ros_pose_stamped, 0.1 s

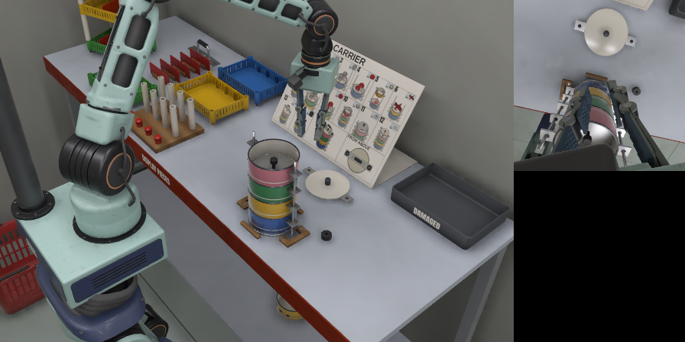R 531 -65 227, 0 1 -100, 50 -87 -1, 28. Base. Camera -271 -872 1011, 48 61 -63, 78 -62 0
pose: {position: {x: 0.5307, y: -0.0648, z: 0.2265}, orientation: {x: -0.966, y: -0.258, z: 0.001, w: 0.005}}
gripper: {position: 0.0281}
base: {forward: 0.0000, left: 0.0000, turn_left: 0.000}

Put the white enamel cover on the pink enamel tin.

pose: {position: {x: 0.5684, y: -0.0630, z: 0.1870}, orientation: {x: -0.966, y: -0.258, z: -0.004, w: 0.005}}
base: {forward: 0.0001, left: 0.0000, turn_left: 0.000}
